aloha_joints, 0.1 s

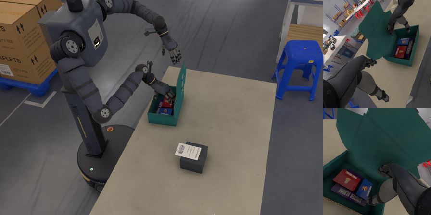R joints 33 25 -63 112 7 -88 65, 471 -56 127, 0 0 -100, 100 0 0, 84, tips 15 -2 124, 21 96 125, 4 96 125, -12 97 121, -27 95 107. L joints 22 62 -36 124 58 -60 8, 443 219 201, 0 0 -100, -77 64 0, 96, tips 15 12 123, 21 -104 125, 4 -106 125, -12 -107 121, -28 -102 103. Torso joints 822. Base. Camera 799 -1213 1264, -20 68 -71, 97 22 -7
[0.382, 1.076, -0.621, 2.168, 1.005, -1.040, 0.135, 1.00, 0.015, 0.012, 0.123, 0.021, -0.104, 0.125, 0.004, -0.106, 0.125, -0.012, -0.107, 0.121, -0.028, -0.102, 0.103, 0.568, 0.444, -1.104, 1.963, 0.121, -1.529, 1.140, 0.87, 0.015, -0.002, 0.124, 0.021, 0.096, 0.125, 0.004, 0.096, 0.125, -0.012, 0.097, 0.121, -0.027, 0.095, 0.107, 0.822, 0.000, 0.000, 0.000]

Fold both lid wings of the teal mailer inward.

[0.422, 1.051, -0.637, 2.141, 1.042, -1.053, 0.064, 0.89, 0.015, 0.000, 0.125, 0.021, -0.092, 0.126, 0.004, -0.094, 0.125, -0.012, -0.095, 0.121, -0.027, -0.094, 0.108, 0.581, 0.478, -1.087, 2.005, 0.164, -1.528, 1.104, 0.69, 0.015, 0.010, 0.124, 0.021, 0.084, 0.125, 0.004, 0.084, 0.125, -0.012, 0.085, 0.121, -0.027, 0.083, 0.109, 0.822, 0.000, 0.000, 0.000]
